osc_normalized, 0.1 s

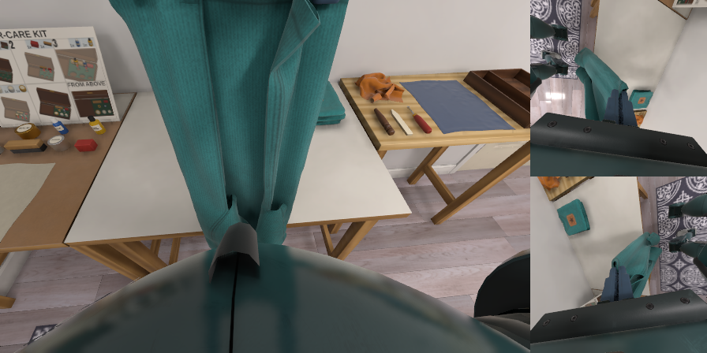R 310 -73 1268, 40 -1 -92, -92 0 -40, 3. L 317 67 1273, 40 1 -92, 92 0 40, 4. Base. Head -6 52. Camera 104 -7 1301, 62 -6 -78, -10 -100 0

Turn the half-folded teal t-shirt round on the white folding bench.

[0.000, 0.000, 0.000, 0.000, 0.000, 0.000, 1.00, 0.000, 0.000, 0.000, 0.000, 0.000, 0.000, 1.00, 0.000, 0.000, 0.000, 0.000, 0.000]
